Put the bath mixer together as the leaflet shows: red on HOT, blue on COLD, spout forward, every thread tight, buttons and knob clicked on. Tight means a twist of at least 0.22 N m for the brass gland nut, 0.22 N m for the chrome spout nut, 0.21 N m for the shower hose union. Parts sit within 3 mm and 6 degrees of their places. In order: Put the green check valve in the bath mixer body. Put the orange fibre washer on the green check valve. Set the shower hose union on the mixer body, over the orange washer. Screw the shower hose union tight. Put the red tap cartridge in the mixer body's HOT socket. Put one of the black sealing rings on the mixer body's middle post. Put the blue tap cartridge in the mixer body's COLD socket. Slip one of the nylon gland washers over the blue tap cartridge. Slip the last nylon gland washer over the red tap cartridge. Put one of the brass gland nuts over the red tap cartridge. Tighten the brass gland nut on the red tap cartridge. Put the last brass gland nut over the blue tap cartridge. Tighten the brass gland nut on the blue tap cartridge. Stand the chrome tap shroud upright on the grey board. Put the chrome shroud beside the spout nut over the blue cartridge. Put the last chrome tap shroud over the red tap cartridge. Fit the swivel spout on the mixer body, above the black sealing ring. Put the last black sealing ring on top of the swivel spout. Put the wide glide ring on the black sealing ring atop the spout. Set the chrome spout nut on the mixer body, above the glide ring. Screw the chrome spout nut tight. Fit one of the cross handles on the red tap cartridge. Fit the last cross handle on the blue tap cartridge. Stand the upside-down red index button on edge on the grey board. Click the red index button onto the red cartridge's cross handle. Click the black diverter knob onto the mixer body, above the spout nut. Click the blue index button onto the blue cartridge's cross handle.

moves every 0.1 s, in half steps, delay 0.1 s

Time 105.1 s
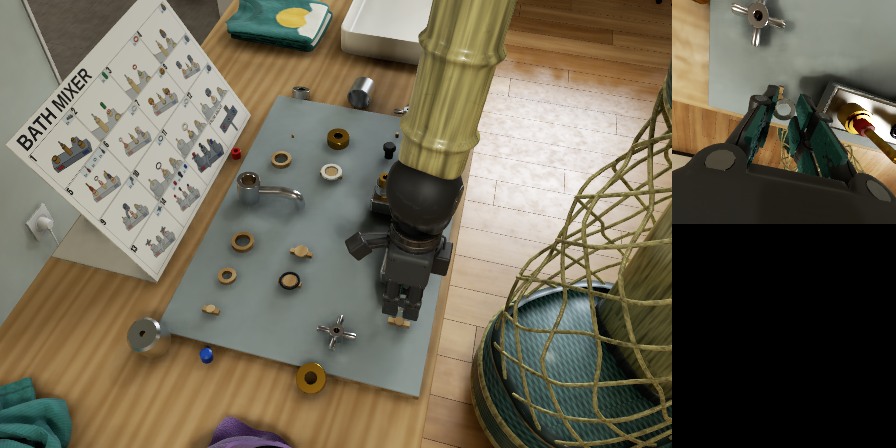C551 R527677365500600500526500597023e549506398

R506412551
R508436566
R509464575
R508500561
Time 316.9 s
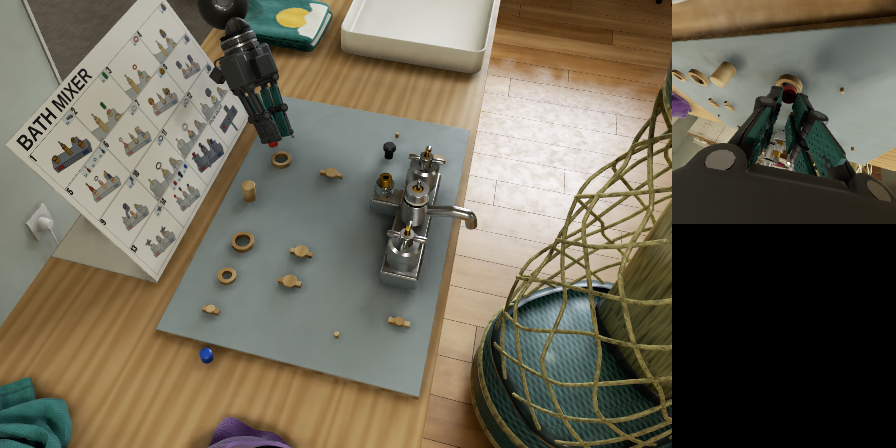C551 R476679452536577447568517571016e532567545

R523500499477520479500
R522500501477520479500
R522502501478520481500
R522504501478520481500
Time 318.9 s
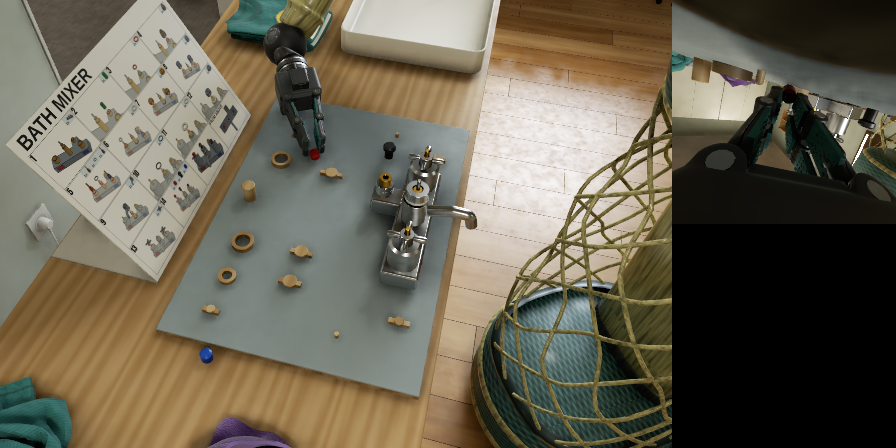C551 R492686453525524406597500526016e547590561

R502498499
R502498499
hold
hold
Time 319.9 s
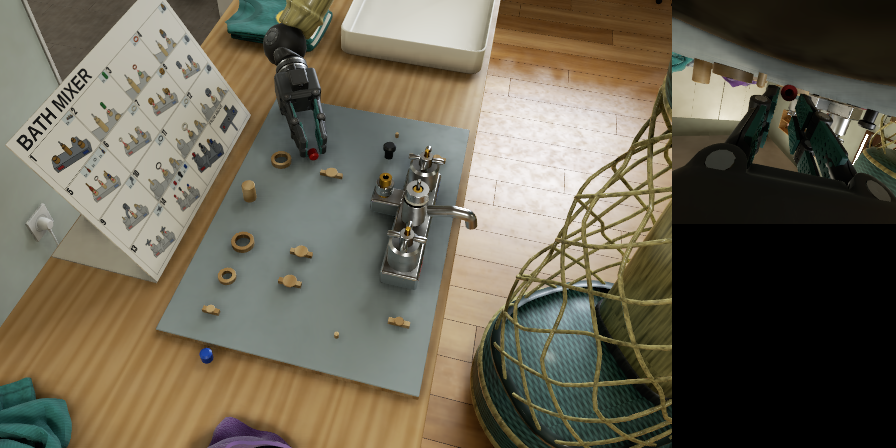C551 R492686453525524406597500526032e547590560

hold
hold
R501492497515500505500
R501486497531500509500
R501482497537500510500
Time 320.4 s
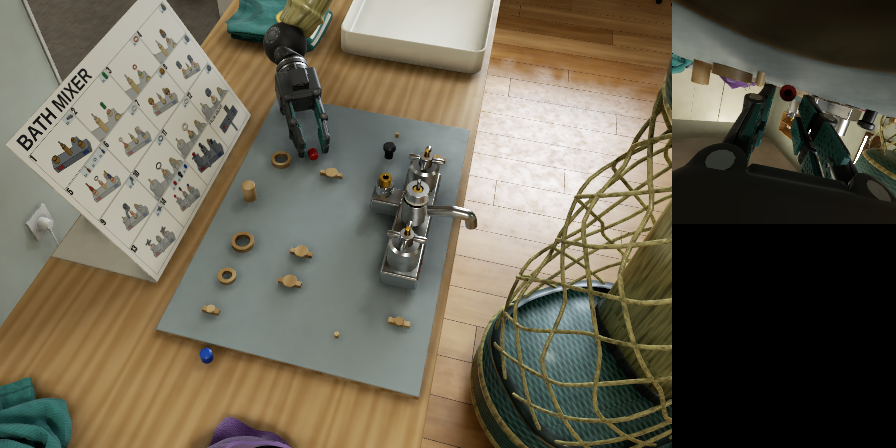C551 R492686453525529408597500526032e547588561

R502486496538500511500
R501490494537498510500
R501490494539498509500
R501490494540500510500e481434486
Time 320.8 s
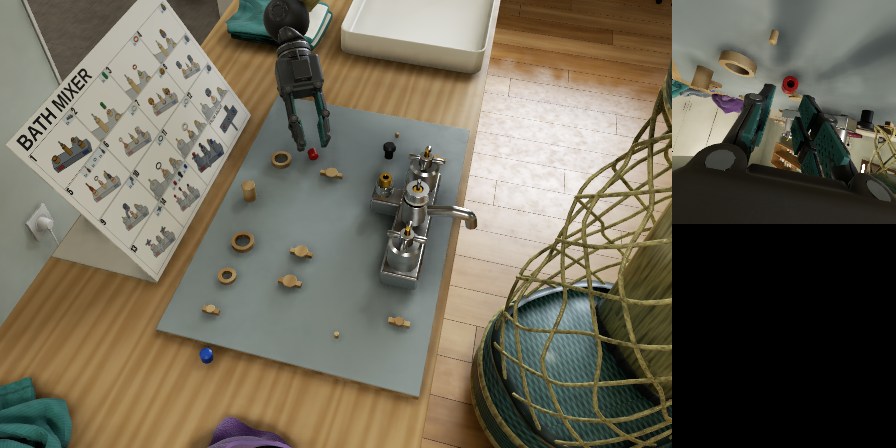C551 R492683452522555419597500526032e547575562

R501490494538500511500e477428474
R501492494537498510500e463420457
R501492494539498509500e455410441
R500492493540500510500
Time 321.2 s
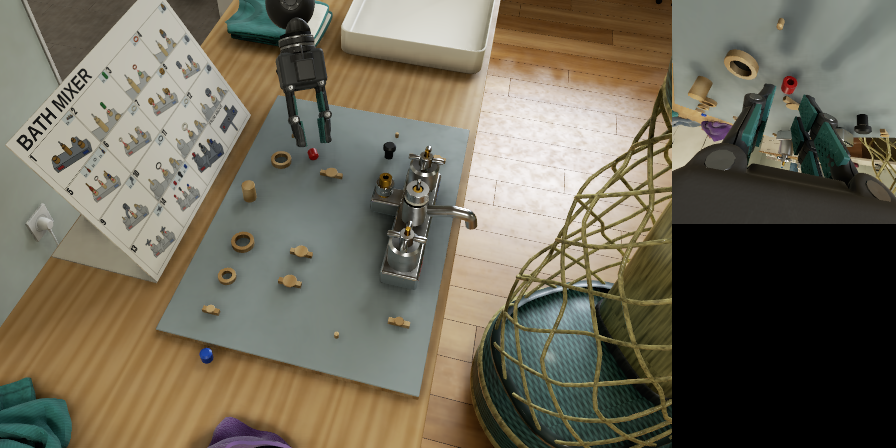C551 R492681451516576437596501526032e542559557

R502494492540500510500
R503494493539498509500e447388382
R501494494539498509500e455402380
R501496494540500510500e460416376
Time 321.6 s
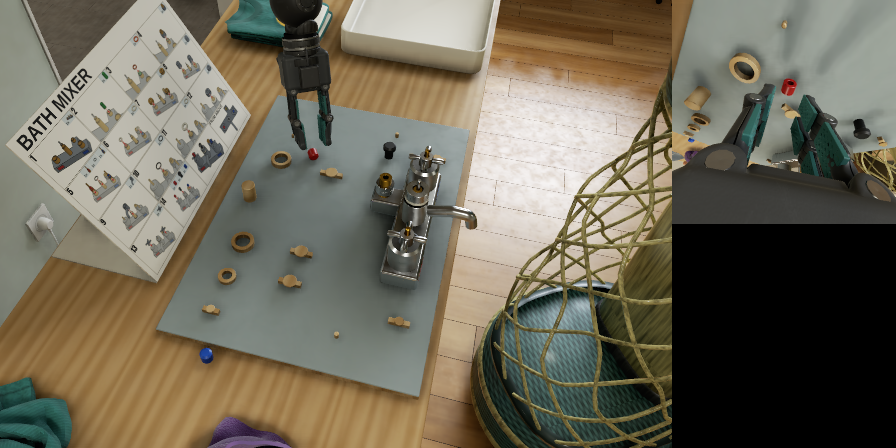C551 R492680450510592461596501527032e531537538

R502496492540500510500e463428374
R502498492539500509500e469442376
R502498492537500510500e474450372
R502500492537498510500
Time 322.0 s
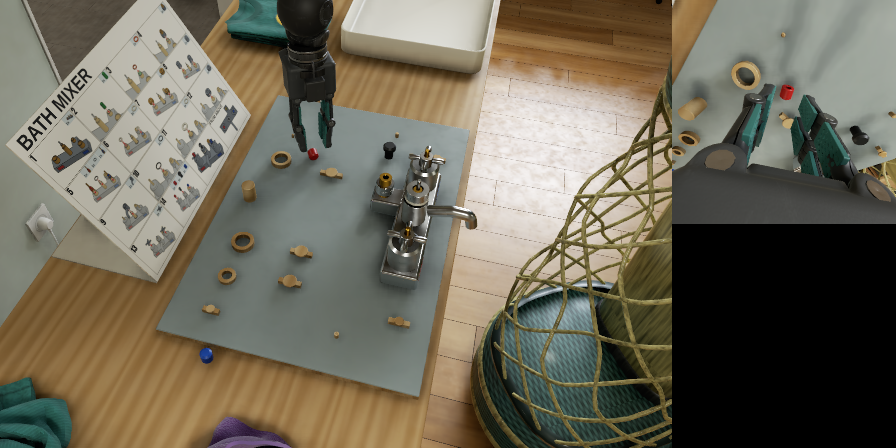C551 R493679449502599488596501527032e524521513

R502500492537498510500
R504500491539500509500
R504500491540500510500e496482340
R505504492540500510500e500496346
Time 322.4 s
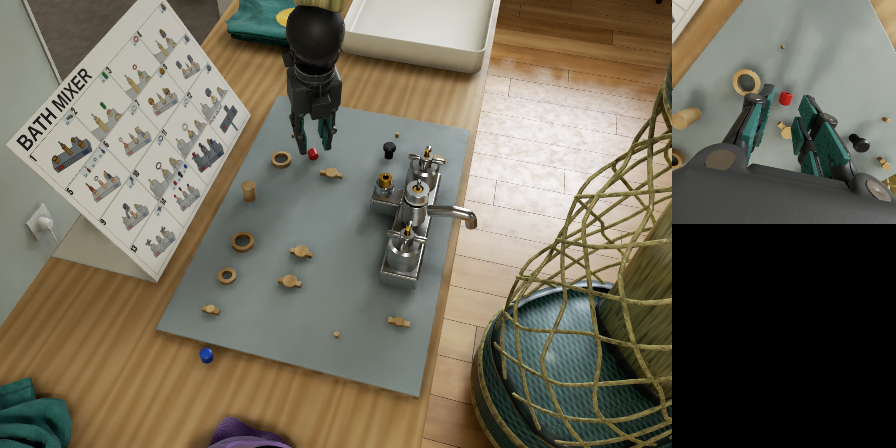C551 R493679448495599514596501528032e521512480

R505506492539500509500e504510353
R502506492539500509500e506520364
R502504492540500510500
R505506492540500510500e504540398
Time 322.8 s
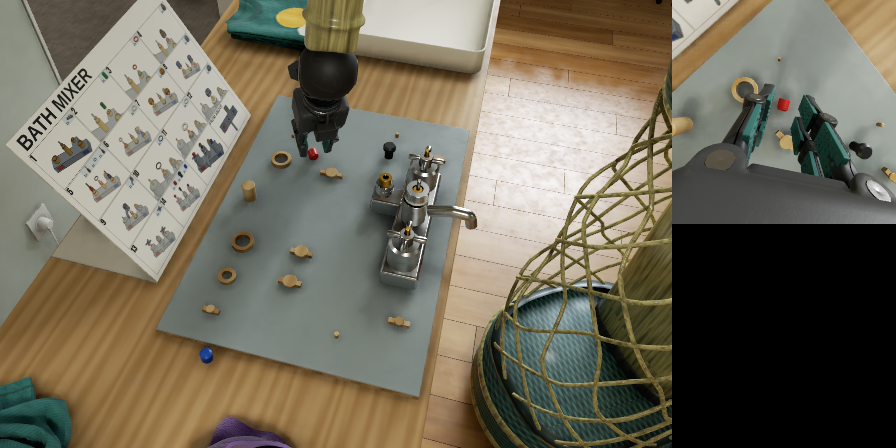C551 R493680447487590541596501528032e522512450

R506508491540500510500e504550412
R503510493540500510500e508554405
R503510493537500510500
R505512492537500510500
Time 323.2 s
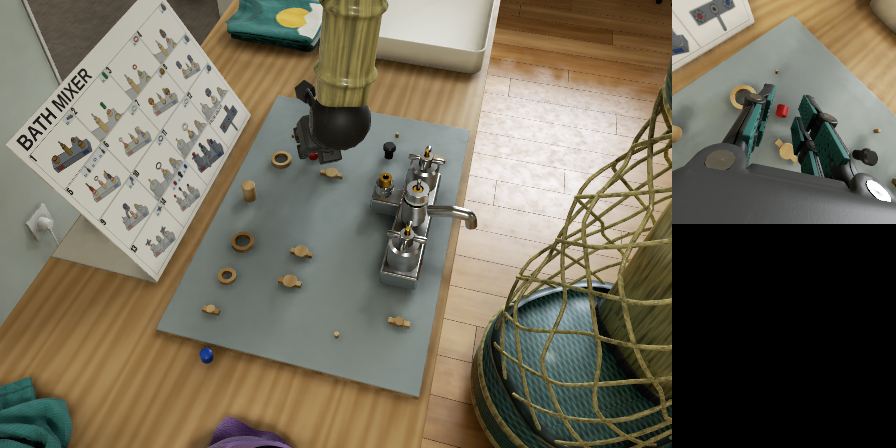C551 R493681446480574565596501528032e524521429

R505514492539500509500e524572392
R504512495528500506500
R502504496512500504500
hold
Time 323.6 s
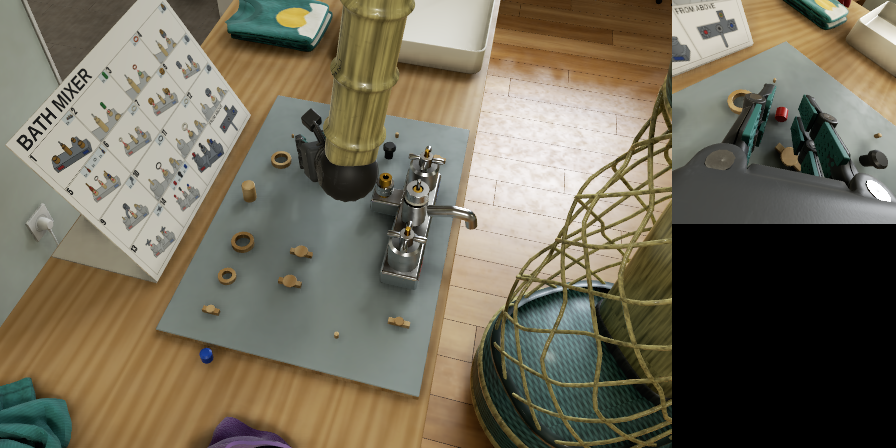C551 R493683445476554581596500528032e528534410

hold
hold
hold
R501508509
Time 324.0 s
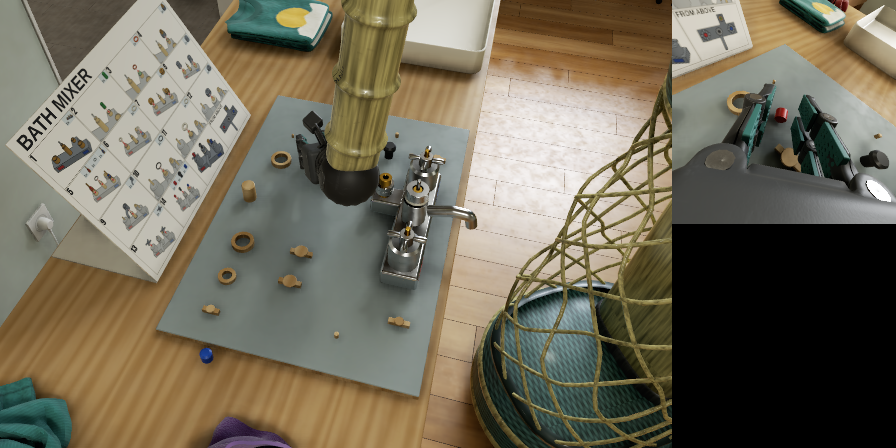C551 R494683445476553581596501528032e528535409

R499516517e500516493
R497518518e503518486
R497512514e502514489
hold
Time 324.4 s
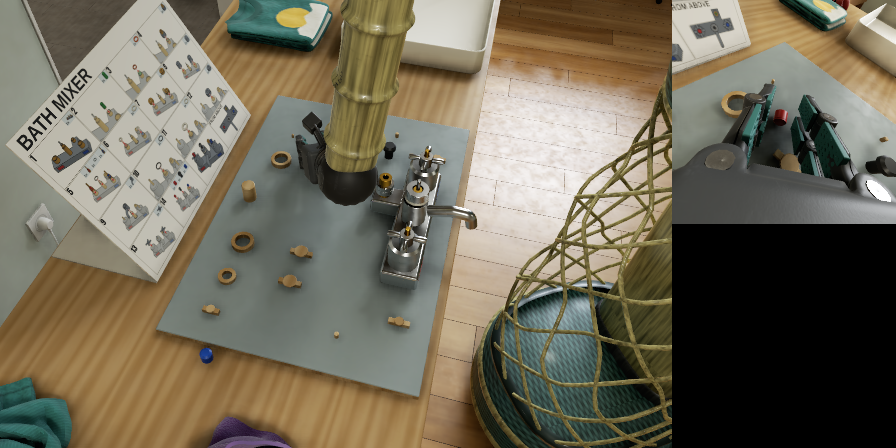C551 R493686448476553581596500528032e528537408

R499500503
R500500500500500500468
hold
hold
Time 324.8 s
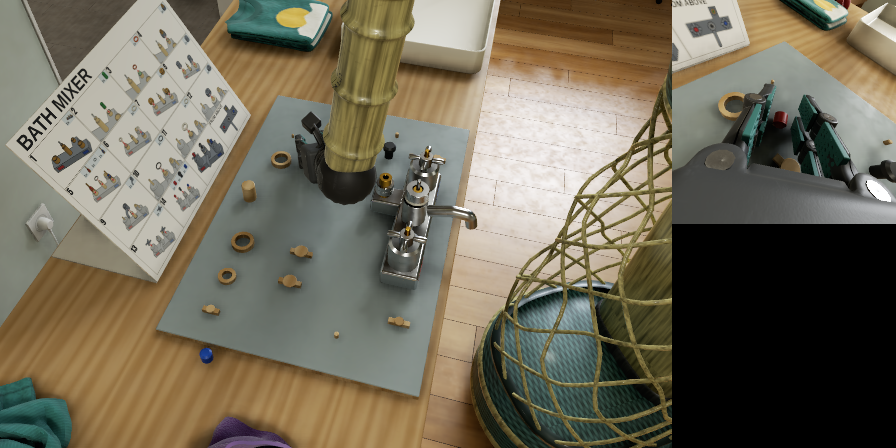C551 R493687449476553581596500528032e528538407

hold
hold
hold
hold
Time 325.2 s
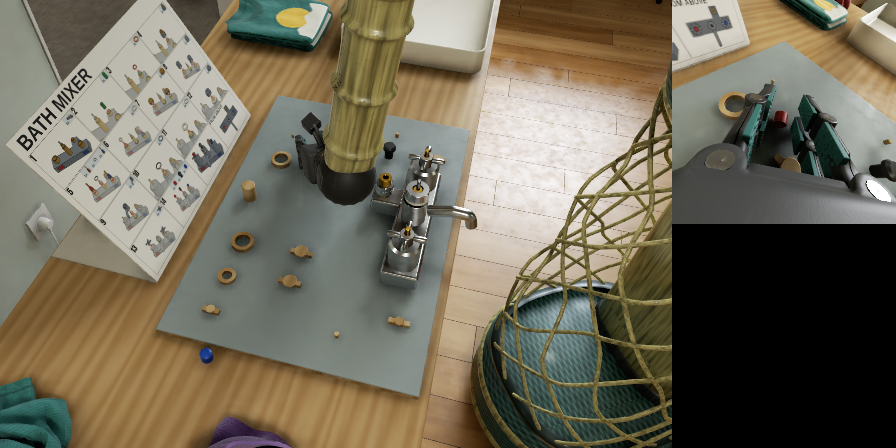C551 R493687449476553581596500528025e528538407

hold
hold
hold
R501486502
R503472498499500498500
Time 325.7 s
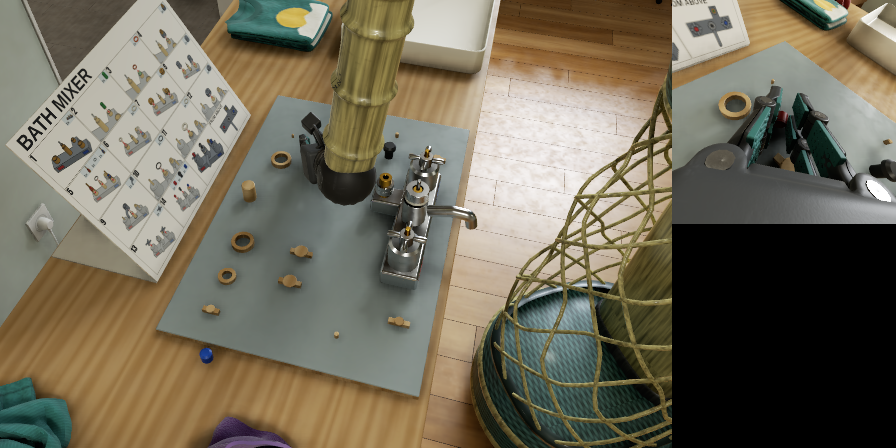C551 R493687449476553581596500528016e528538407

R508462483493496493500
R515460467487490487500e508436523
R521462458483488480500
R523466455479486478500
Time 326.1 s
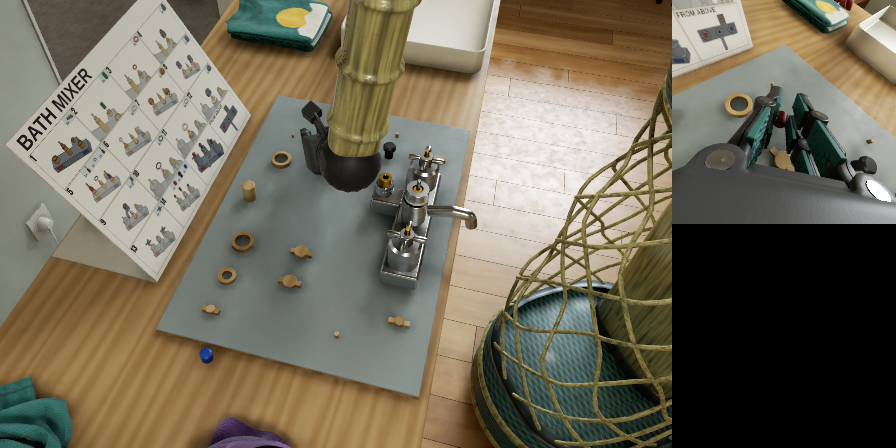C551 R495679445476558578595497532016e530528409

R519474459478484476500
R517480463477484474500e492448566
R516484466475486476500e489454576
R516486466476486477500e489460576
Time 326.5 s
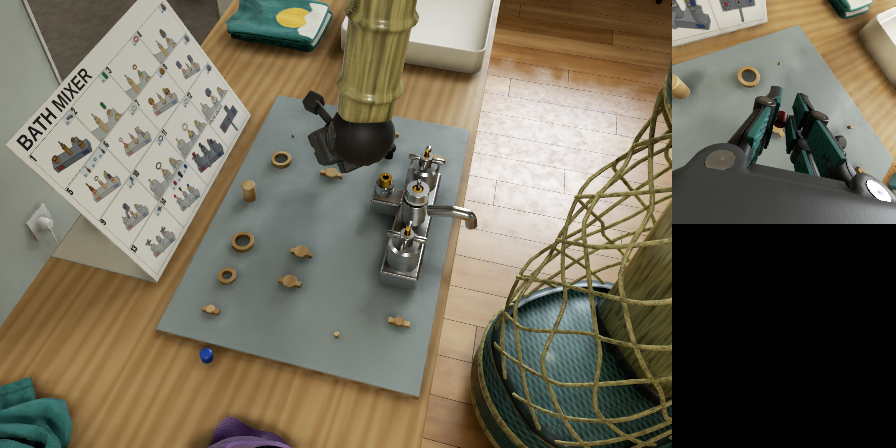C551 R499673436479573565589487544016e531514419

R520484464478484476500e488468579
R519484459478484476500e488472581
R519484459478486476500e486480582
R519484459475486476500e485486588
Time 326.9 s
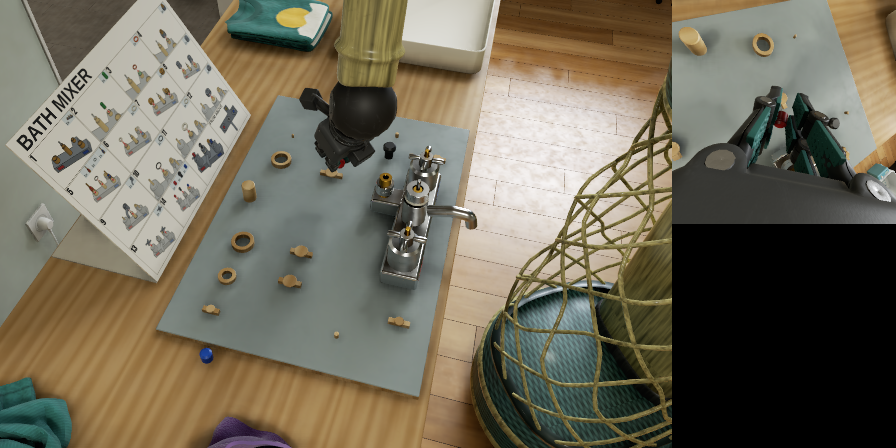C551 R503670428486586549580480557016e528507435

R519484459475484476500e484494591
R522484460478484476500e482504592
R521484458478484476500
R521484458475484476500
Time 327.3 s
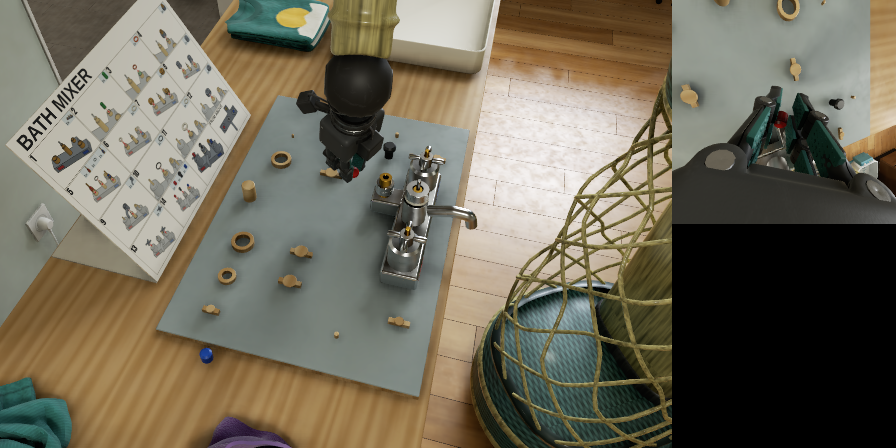C551 R508666419497595533568478569016e525505453

R521484458475486476500
R519484459478486476500
R519484459478484476500e479544579
R522486460478484476500e479552579
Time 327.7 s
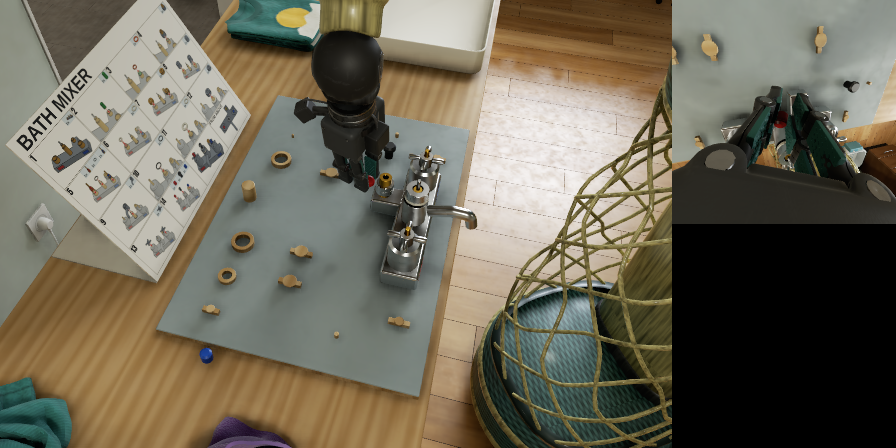C551 R512662409512598516556480581016e522510470

R520488461475484476500e482556568
R518490465475486476500e484558565
R518492465478486476500e483564556
R519496467478484476500
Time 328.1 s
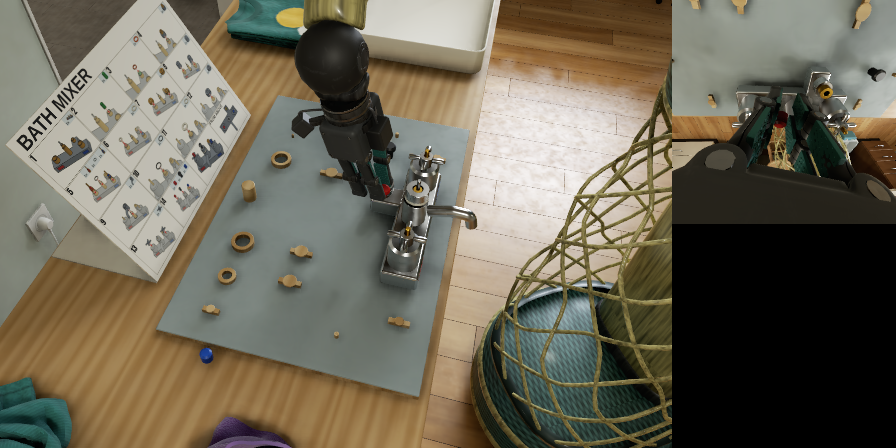C551 R517659401527596502542486590016e518520485

R521500458475484476500
R524504452476486477500
R523512455480488480500
R520518461485490484500e486564500
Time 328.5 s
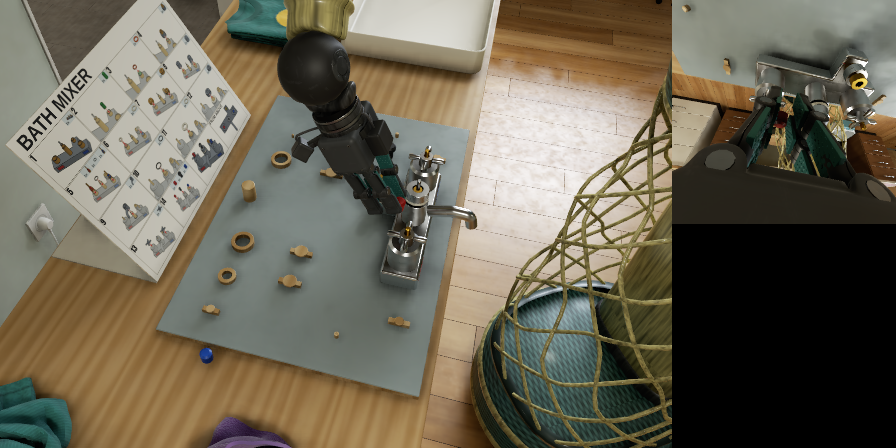C551 R521658392544589491529495596016e514535492

R512514478492494491500
hold
R502500499
hold
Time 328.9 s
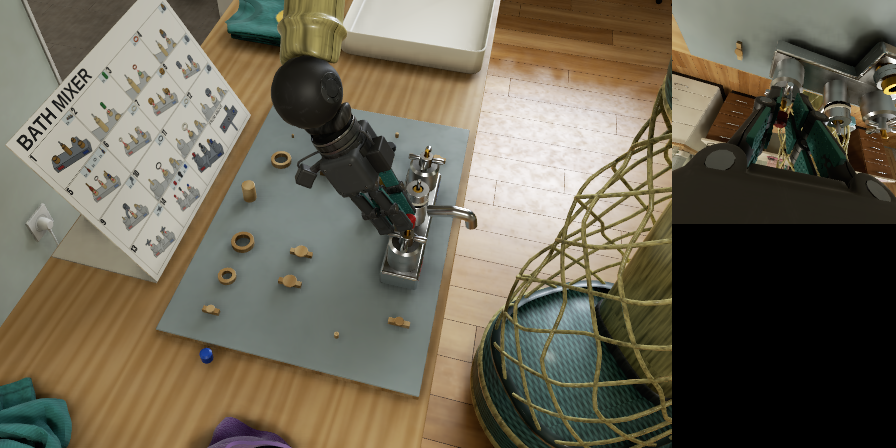C551 R524661387552585487524500597016e512543491

hold
hold
hold
R498502501
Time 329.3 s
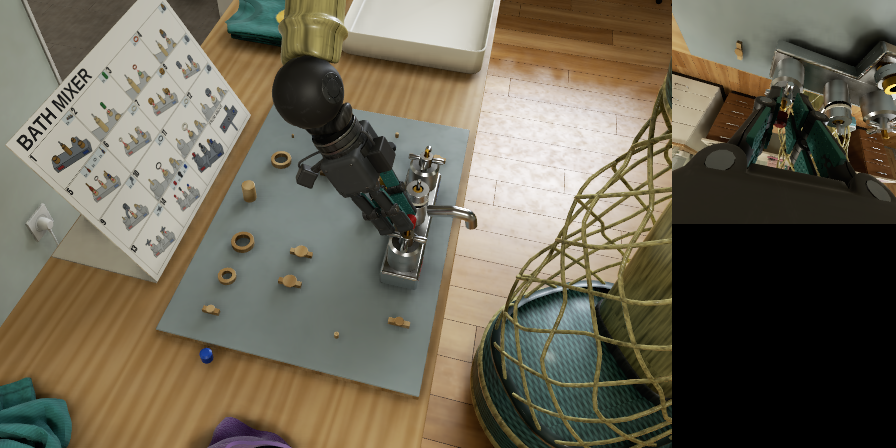C551 R524661387551585487524500597016e512543491

R498506501
R500508500
R500510500
R500510500
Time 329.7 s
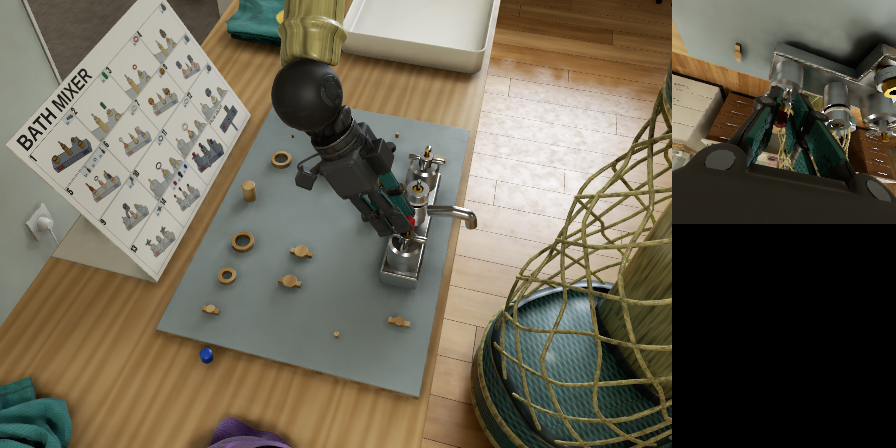C551 R523662387551585487524500597016e512544491

R502510499
R500498500
hold
hold
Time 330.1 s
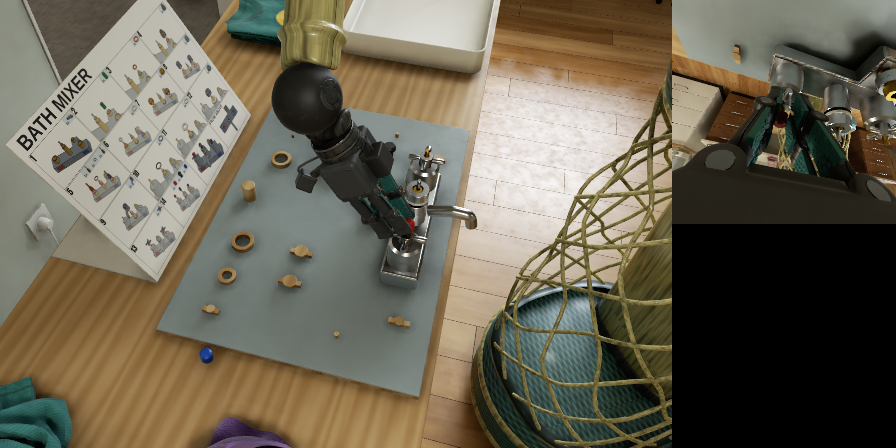C551 R523663387551585487524500597016e512544490

hold
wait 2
R502502499
R502504499500500504500
R502506499500500507500
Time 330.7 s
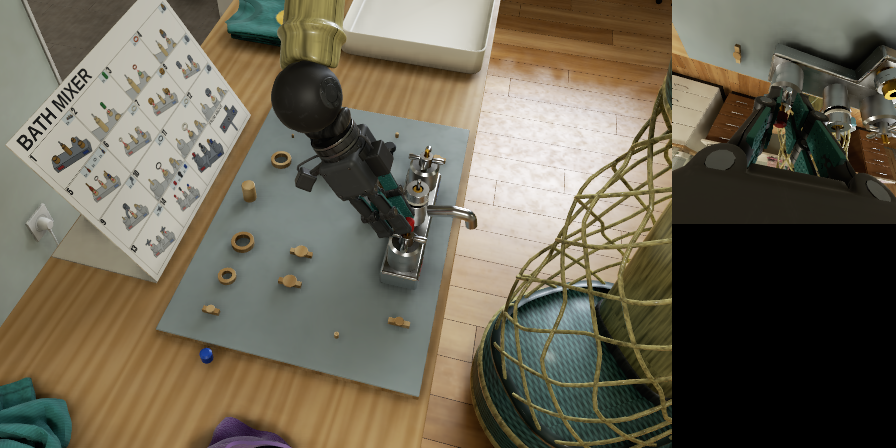C551 R523663387551585487524500597016e512544491

R502508499
R502508499501500502500
R500508500
R500510500
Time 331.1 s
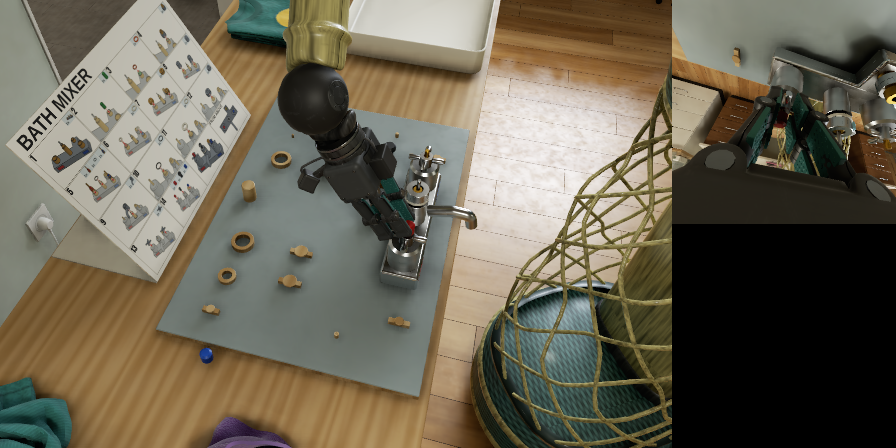C551 R524665387549586487524501597016e512543489

R502510499
R502510499
R500500500500500500500
hold
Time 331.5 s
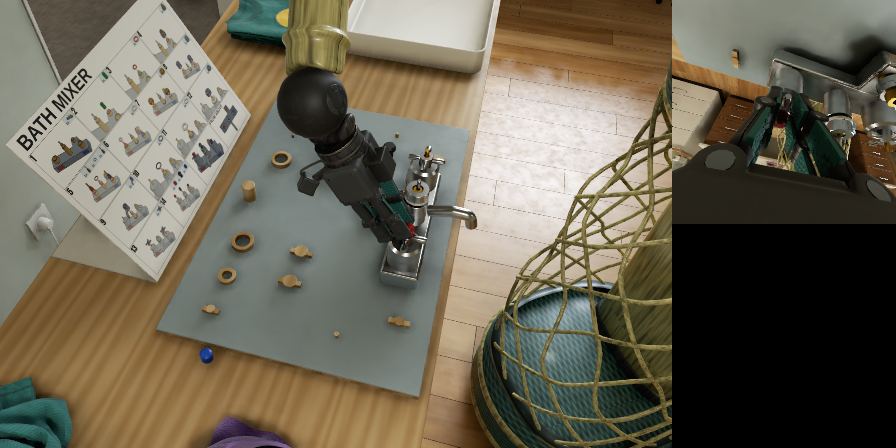C551 R524666387549586487524501597016e512544489

hold
hold
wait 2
R500496500501500502500
R500494500
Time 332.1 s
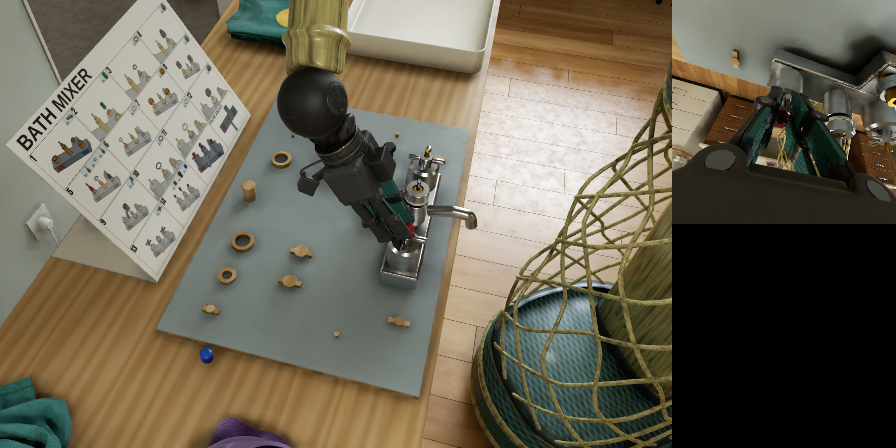C551 R524666387549586487524501597016e512544489

hold
hold
R500500500500500500500
hold
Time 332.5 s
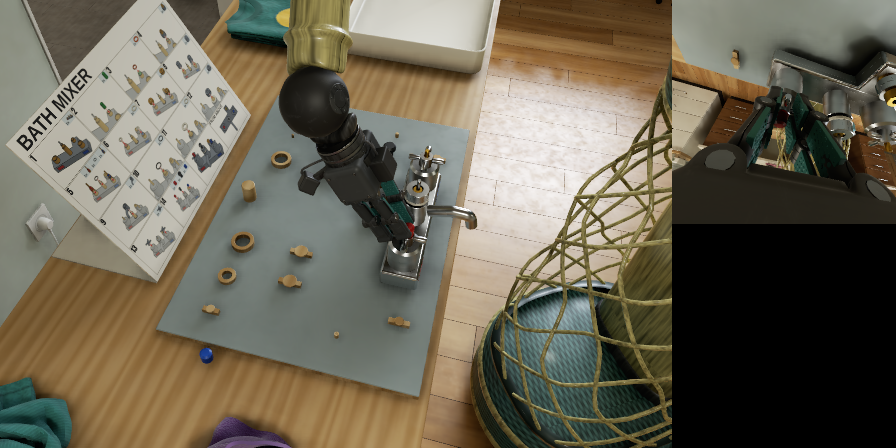C551 R524666387548587488524500597016e512543489

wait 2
R500498500500500500510
R500496500
R500494500
hold
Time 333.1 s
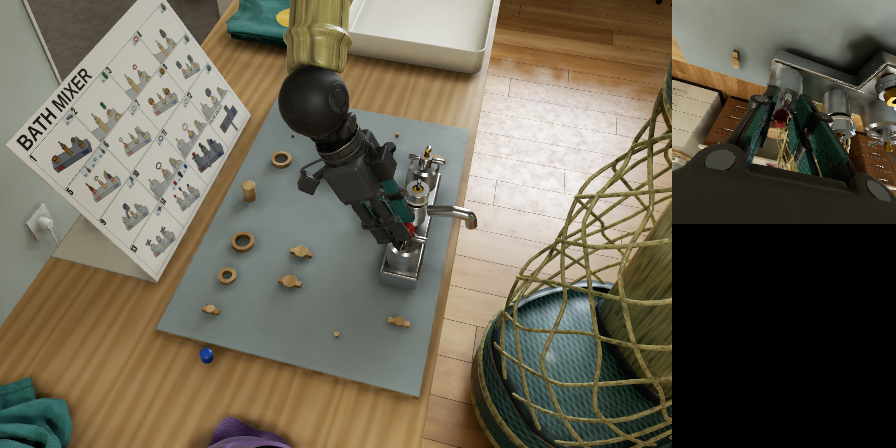C551 R524665387548587487524501597027e512543489

hold
hold
R502486499
R502472499
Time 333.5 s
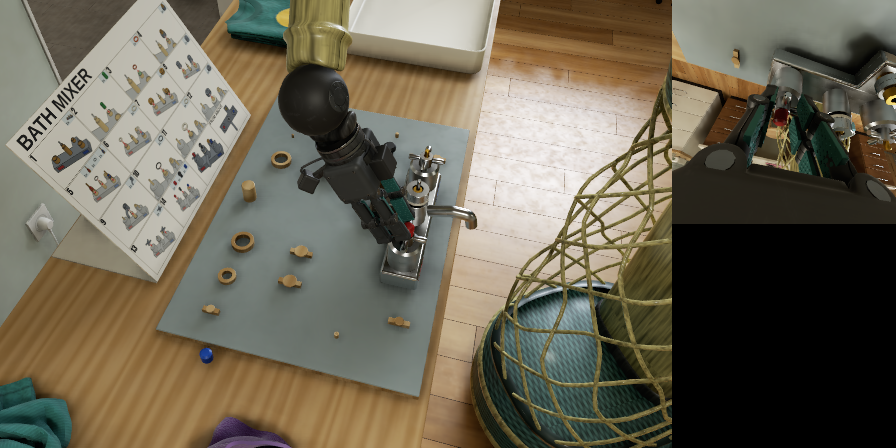C551 R524665387548587487524500597026e512542489

R500460500
R500454504500500500513e509474518
R503464531502500503500e514472536
R506480565504500510500e521462555
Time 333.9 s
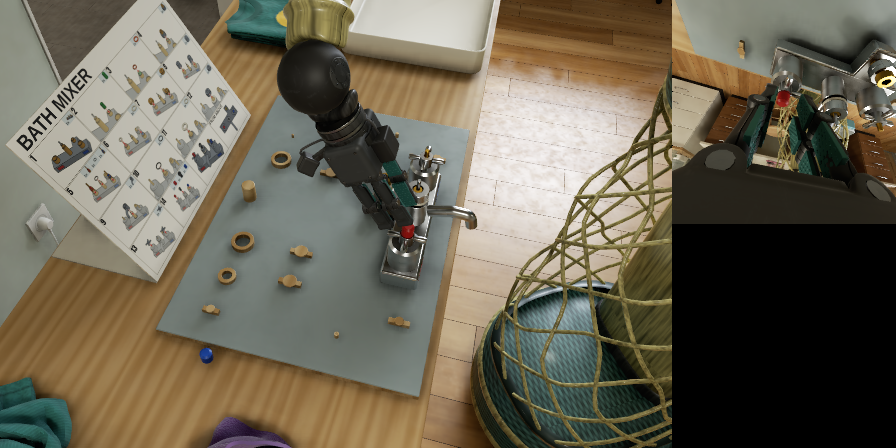C551 R524656388547587488524501597030e513537491

R509498589503500517500e527454561
R509512601505500523500e531448556
R510520605508500523500e531450553
R509522603509500522500e531454549
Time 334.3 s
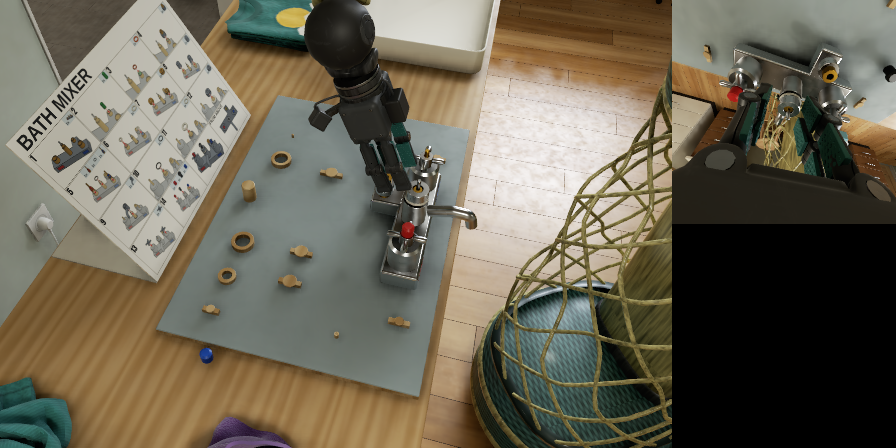C551 R525657408535593490525501597039e519528504

R508524606508500521500e532458543
R508524606507500522500e533458541
R510524605508500523500e532456532
R509530601509500522500e526464522
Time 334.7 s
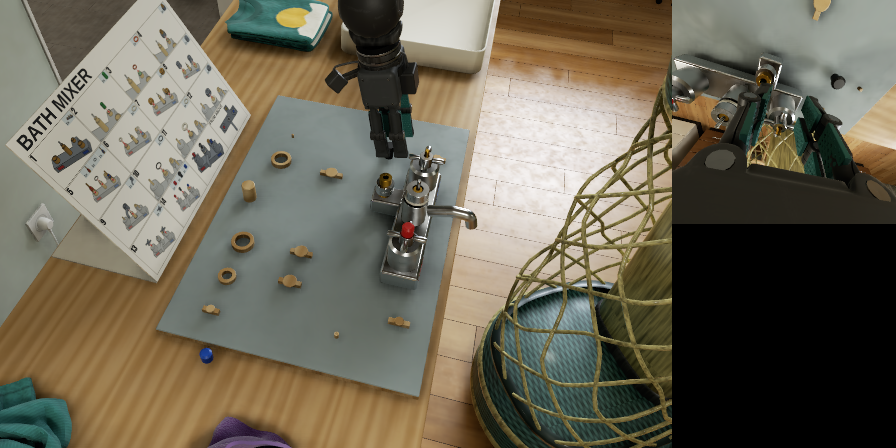C551 R527662431519598494525501597039e526519515

R507544590509500522500e512480504
R505558575508500521500e497500495
R502558548506500517500e485520488
R499548522505500511500
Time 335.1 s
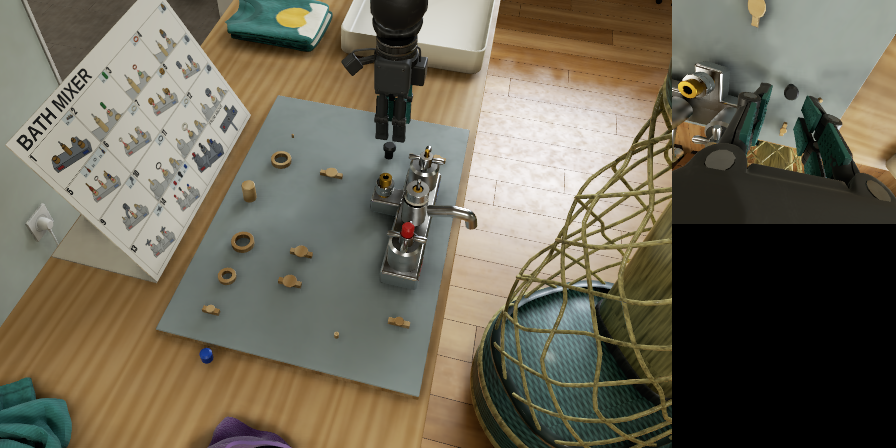C551 R528672450504600498525501597039e529515518

R502528506
R500510500
hold
hold
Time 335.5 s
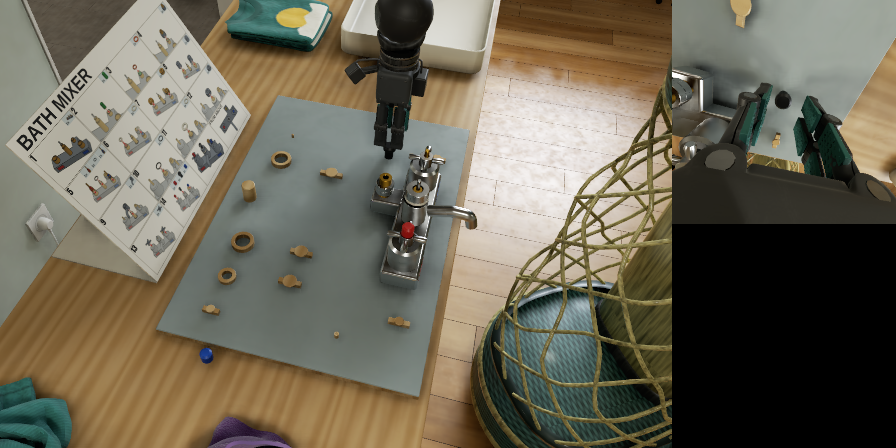C551 R528678451500600500525500597039e527519517

R499512498
R499524498
R501532497
R502532499
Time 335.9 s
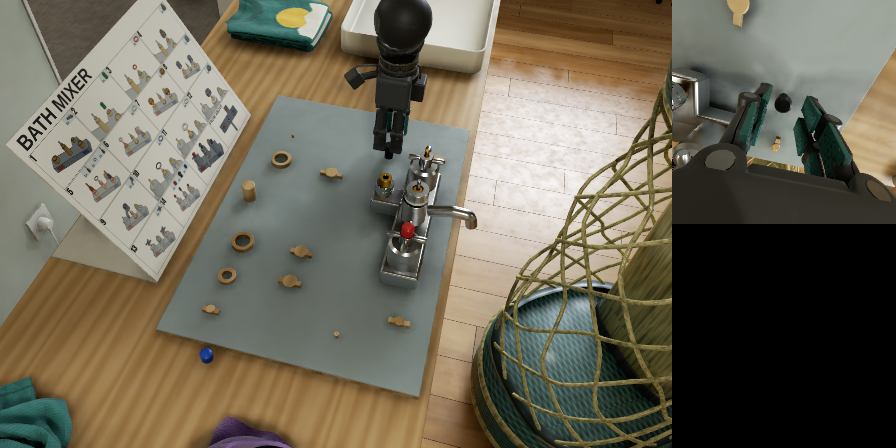C551 R528681451500600500525500597039e525521516

R502526499
R500518500
R500510500
hold
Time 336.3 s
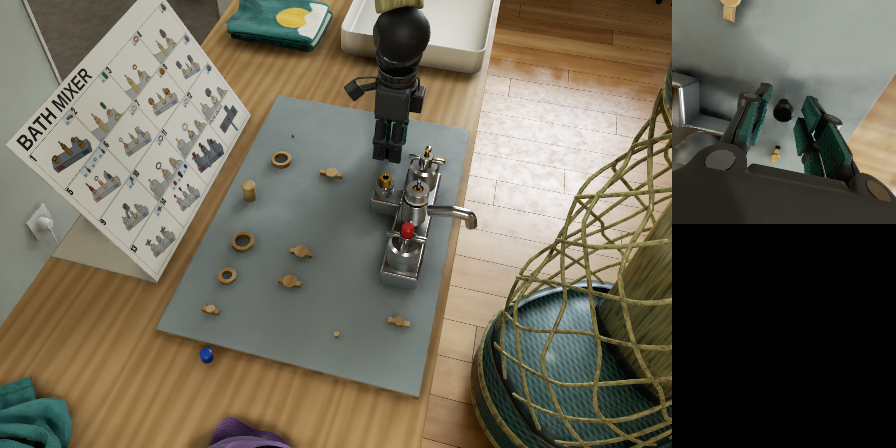C551 R528686451500600500525500597039e523527514

hold
R501498497500500500460
hold
hold
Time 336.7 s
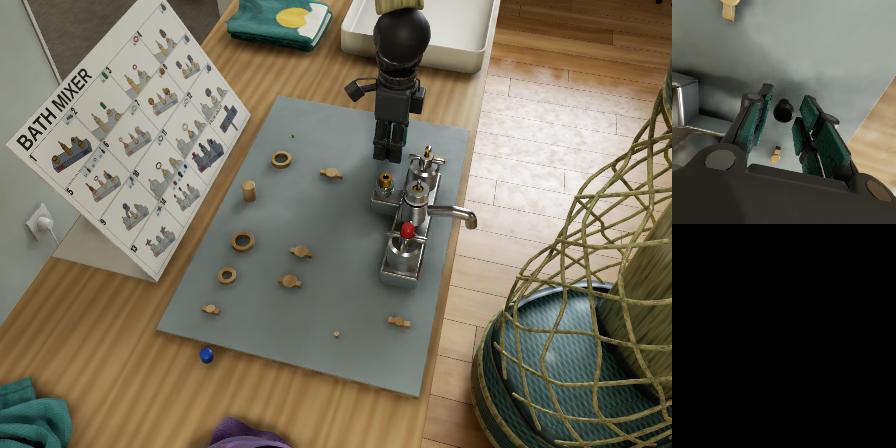C551 R528687451500600500525500597025e523527514

hold
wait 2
R500492500
R500482500
R502470499
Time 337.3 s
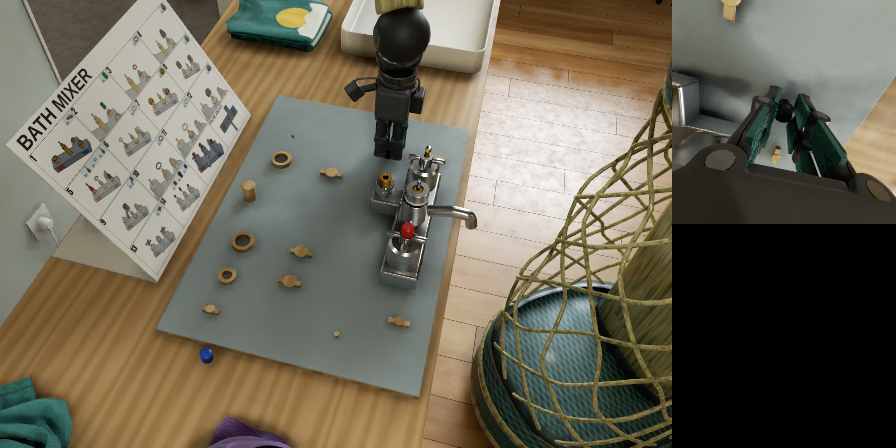C551 R528686451500600500525500597020e523526514

R502458496
R501438487
R503422475e527438497
R507422455
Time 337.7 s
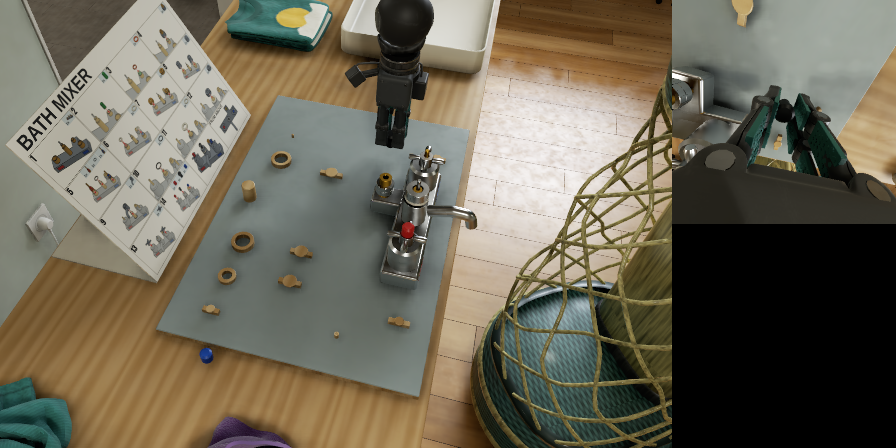C551 R528677450500600500525500597019e527518515

R512430436
R511444420
R512458410e491476437
R514464406e489484434
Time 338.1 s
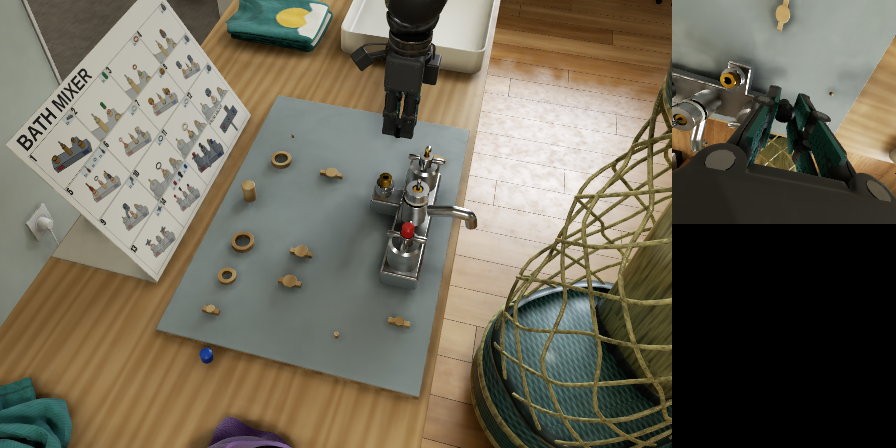C551 R530661437500600500525500597019e529506507

R513468409e489486431
R513474409498502501500e489488431
R512480414e491494433
R509492433e491500444
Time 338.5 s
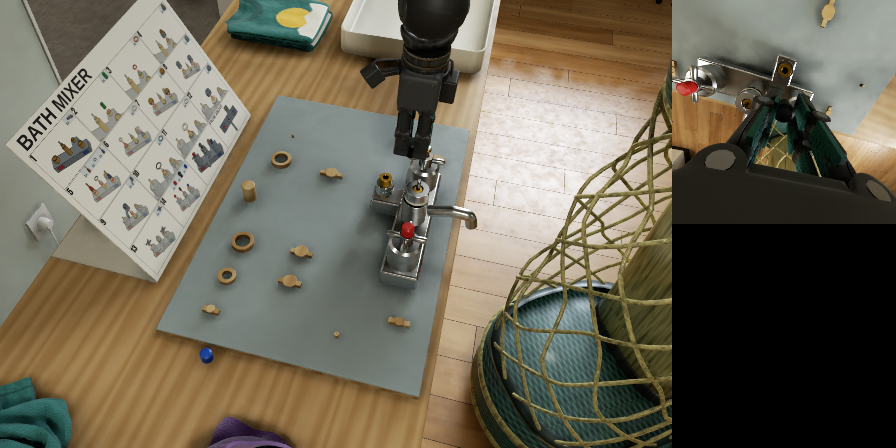C551 R533654417500600501526499597019e527503491

R508502452e492506460
R504504476e494506480
Re498502497
R500498500
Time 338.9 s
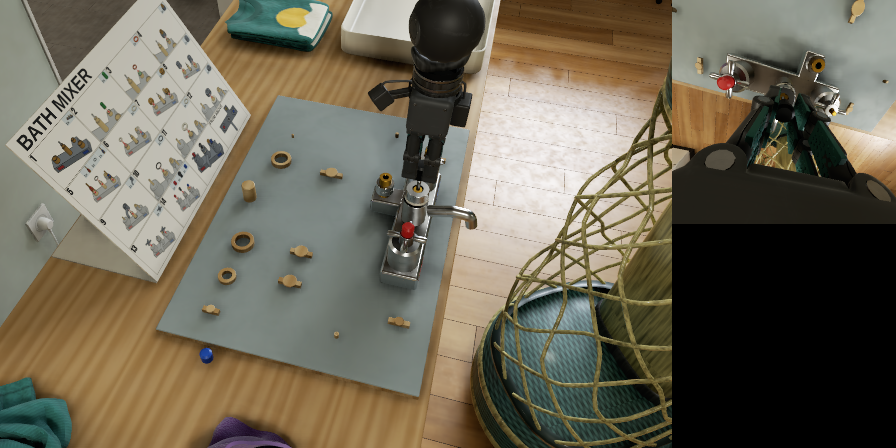C551 R535654406500600501526500597019e526503482

hold
hold
R502504499
R503510501
